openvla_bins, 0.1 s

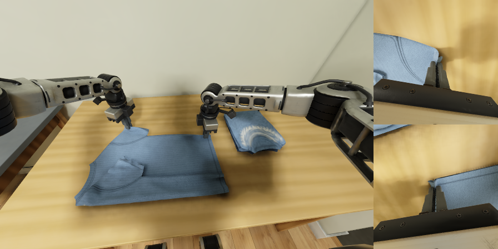R 84 46 596, 0 69 72, 11 72 -69, 4. L -267 6 614, 1 71 71, 36 -66 66, 4. Base. Head -7 45. Camera 1252, 0 -71 -70

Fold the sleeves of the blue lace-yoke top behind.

128 128 125 131 127 129 13 129 127 122 129 126 126 0 128 128 128 128 128
